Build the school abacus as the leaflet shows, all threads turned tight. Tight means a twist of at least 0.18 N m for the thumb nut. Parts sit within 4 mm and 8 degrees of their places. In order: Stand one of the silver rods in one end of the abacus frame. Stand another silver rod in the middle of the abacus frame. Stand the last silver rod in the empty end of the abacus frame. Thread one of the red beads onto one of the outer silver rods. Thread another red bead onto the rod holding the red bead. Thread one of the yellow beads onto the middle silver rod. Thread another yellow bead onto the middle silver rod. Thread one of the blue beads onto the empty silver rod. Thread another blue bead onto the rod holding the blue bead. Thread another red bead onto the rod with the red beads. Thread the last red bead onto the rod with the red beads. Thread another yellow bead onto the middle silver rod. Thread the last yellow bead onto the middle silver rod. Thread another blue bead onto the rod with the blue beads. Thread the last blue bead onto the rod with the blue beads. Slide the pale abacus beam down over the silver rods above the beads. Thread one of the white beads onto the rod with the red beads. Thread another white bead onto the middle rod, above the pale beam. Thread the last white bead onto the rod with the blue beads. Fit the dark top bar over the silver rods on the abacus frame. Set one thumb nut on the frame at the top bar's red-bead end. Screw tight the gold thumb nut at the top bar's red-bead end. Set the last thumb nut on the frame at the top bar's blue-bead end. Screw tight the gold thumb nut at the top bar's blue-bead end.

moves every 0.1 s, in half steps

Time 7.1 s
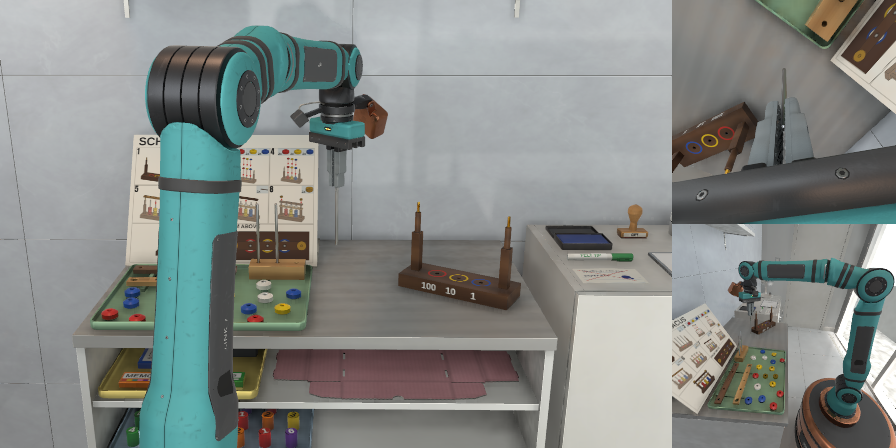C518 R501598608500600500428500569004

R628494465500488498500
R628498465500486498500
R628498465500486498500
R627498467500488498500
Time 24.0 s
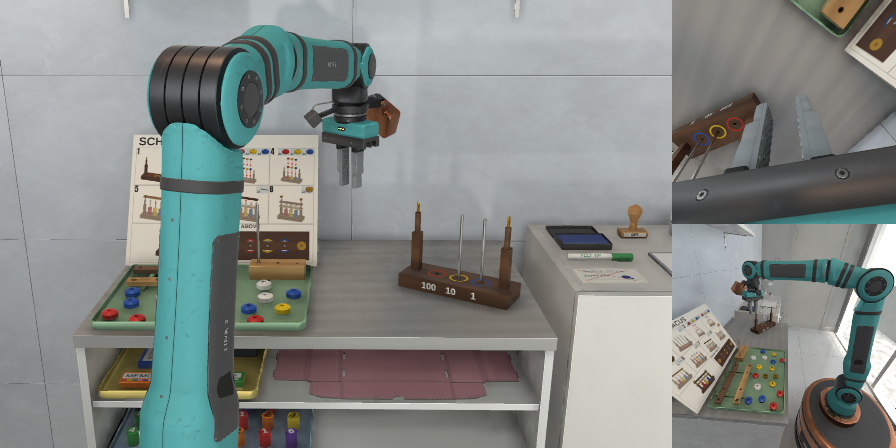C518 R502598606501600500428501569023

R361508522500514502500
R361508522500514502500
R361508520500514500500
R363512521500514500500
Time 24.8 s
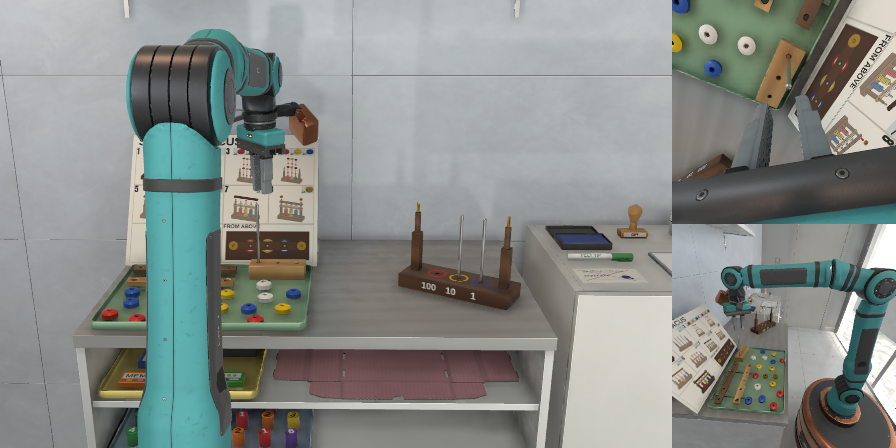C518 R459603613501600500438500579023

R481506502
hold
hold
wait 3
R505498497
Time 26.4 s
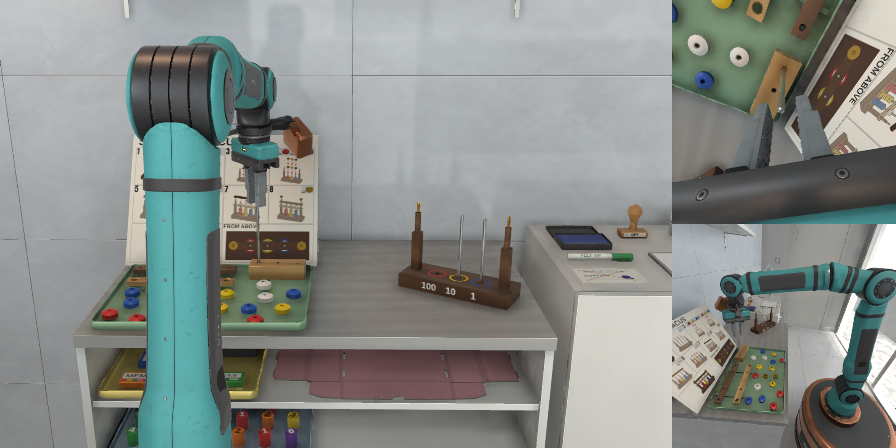C518 R458611613500600500438500579023

R500538498
R500522498
R500510498
R500504498
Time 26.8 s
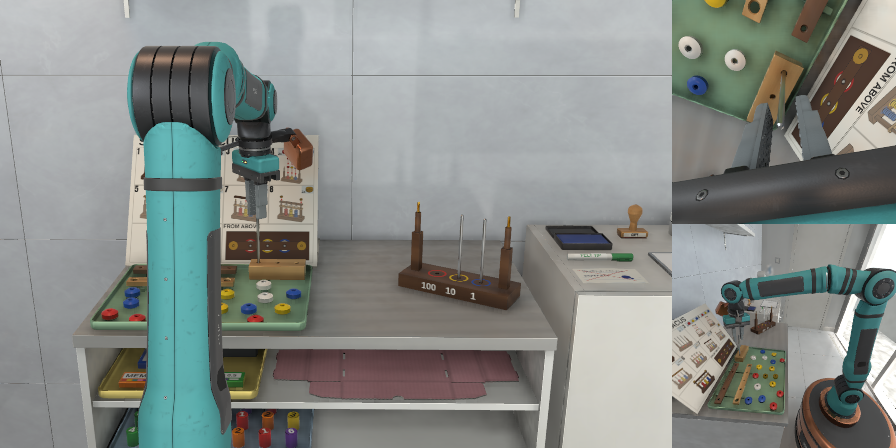C518 R458616614500600500438500579023

hold
R500498498500500500477
hold
hold
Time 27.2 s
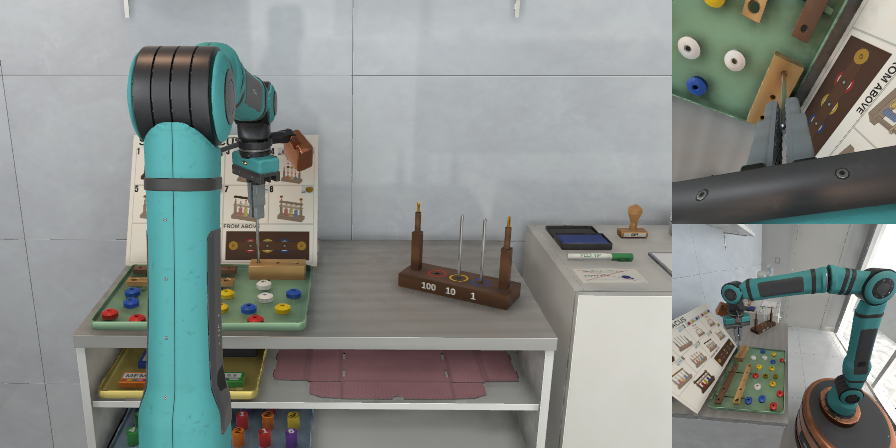C518 R458616614500600500438500579005

hold
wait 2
R500490498
R500482498
R500472498
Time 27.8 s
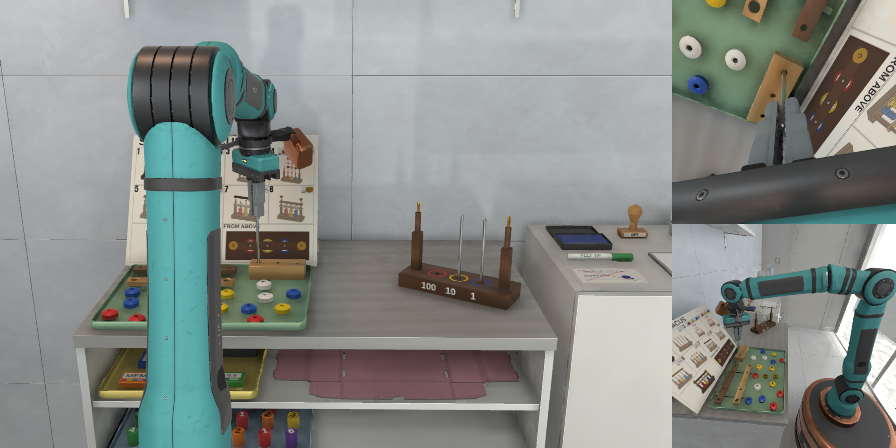C518 R458615614500600500438500579005

R500466498
R500458498
R500454498
R501450496
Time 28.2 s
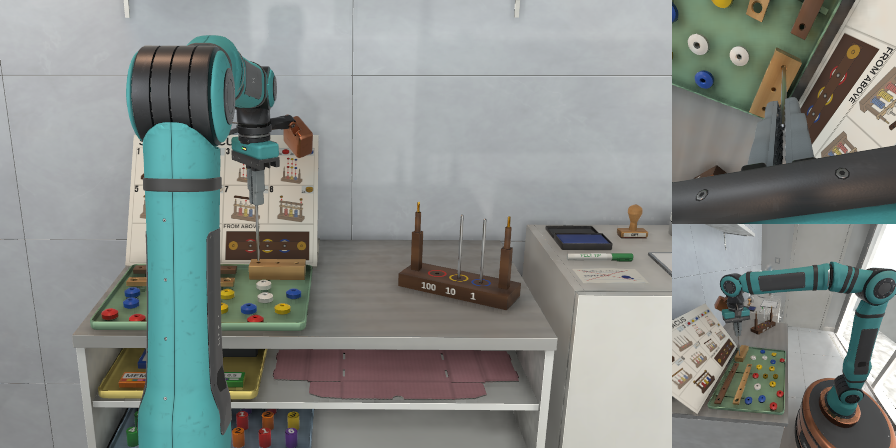C518 R458608614500600500438500579005

R505450497
R522450495
R546456490500498500500
R578464484500494500500
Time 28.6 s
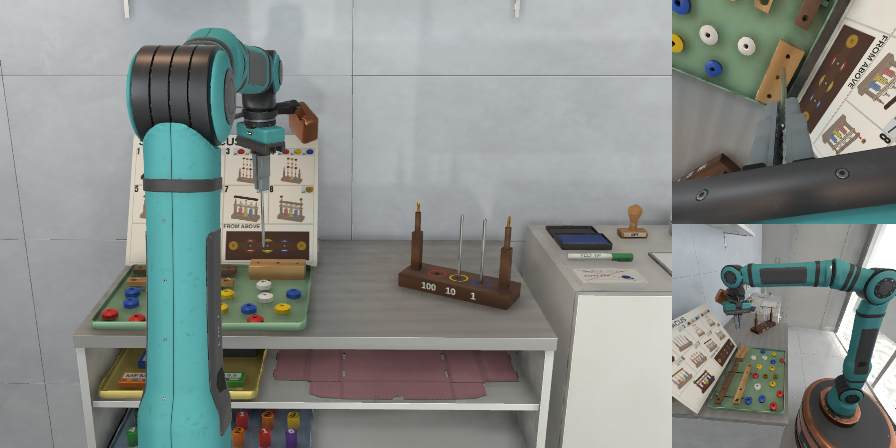C518 R462601613500600500438500578005

R604474478500488500500
R622482474500486500500
R628486471500484500500
R631490470500484498500
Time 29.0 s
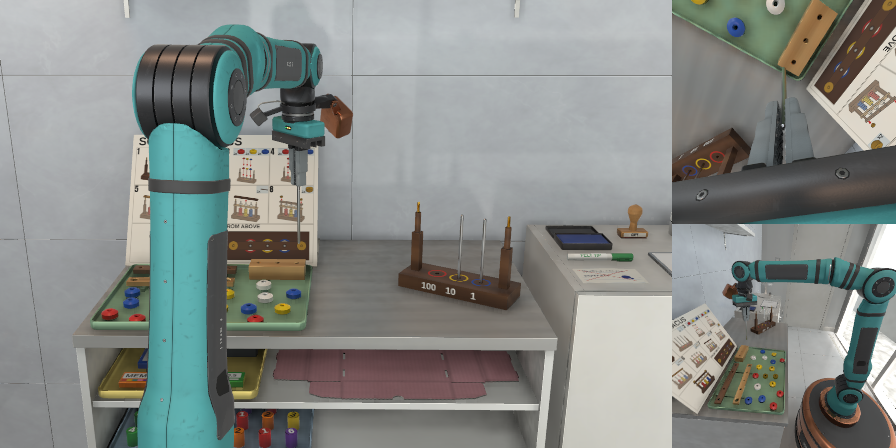C518 R482598609499600500432499573005

R631492468500484498500
R631494468500484498500
R631496468500484498500
R631498470500484498500
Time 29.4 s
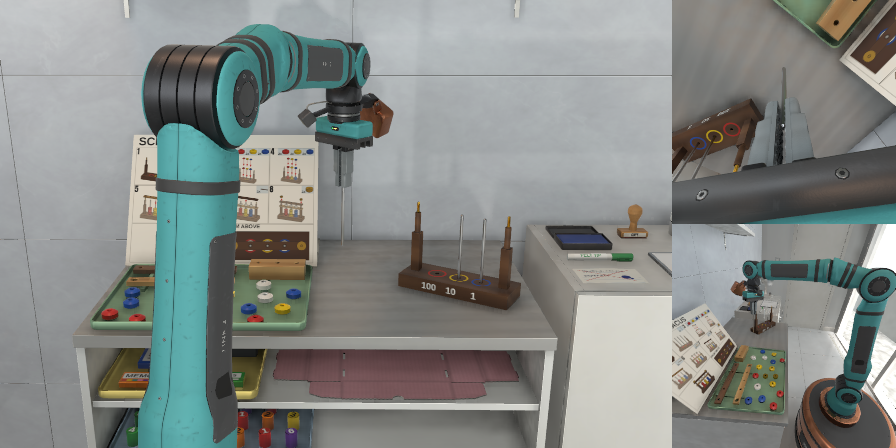C518 R505597604500600500425499566005

R629500469499484498500
R628502471498484500500
R629504476500484500500
R630510482500484500500
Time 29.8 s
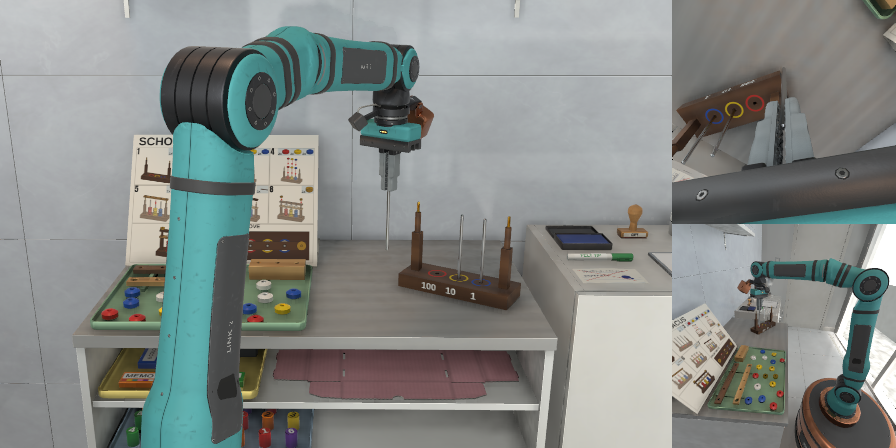C518 R527598600499600500419499559005

R628518490500484498500
R617530501500486498500
R600544514500488498500
R570548519
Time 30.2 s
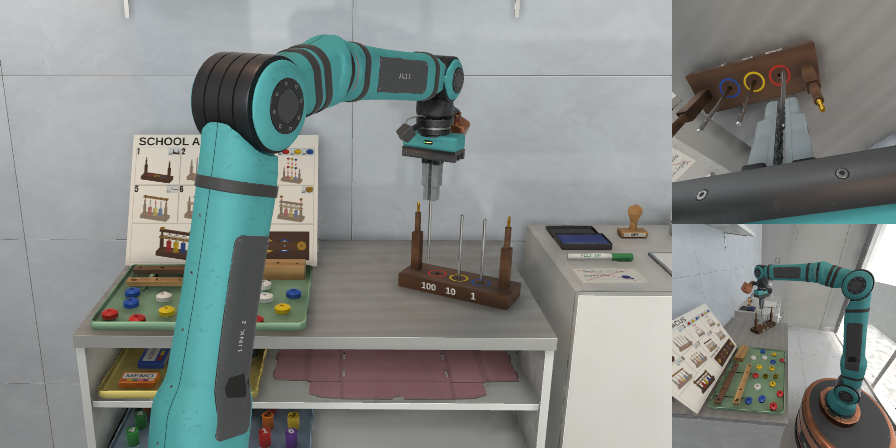C518 R547604600500600500414500552005

R541546518
R516530512500498498500
R503514505
hold
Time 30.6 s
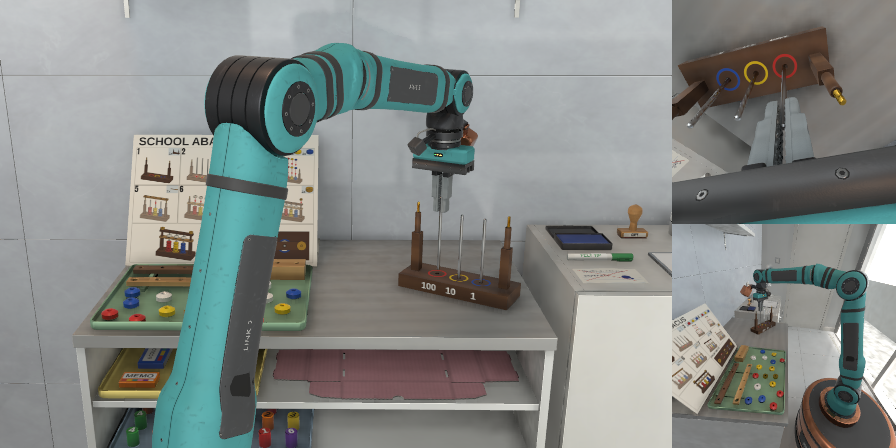C518 R550609603500600500414500551005

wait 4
R496496499
hold
hold
R496498499
hold
hold
R498496500
R498498500
R496502499
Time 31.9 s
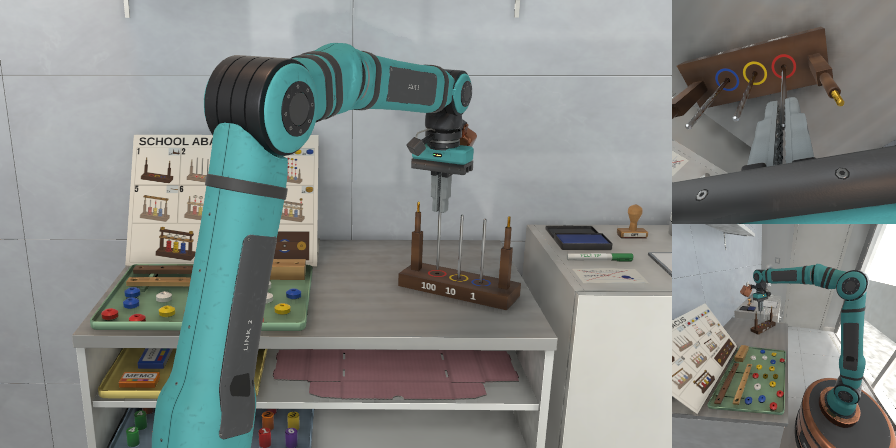C518 R550609603500600500414500551005

R496508499
R496512499
R499518498
R499524498
